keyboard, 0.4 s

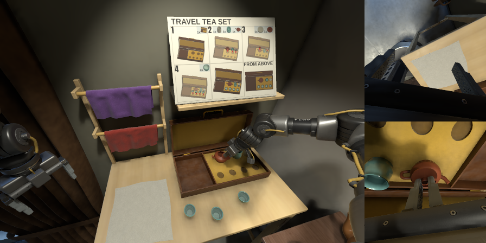R 247 582 506, -24 91 33, -81 0 -59, 12. L -405 421 219, -1 100 0, 45 0 89, 110. Base. Head -14 35. Camera 682, 0 58 81, 100 0 0

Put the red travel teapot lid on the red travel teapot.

R> a15 f1 w23 x2
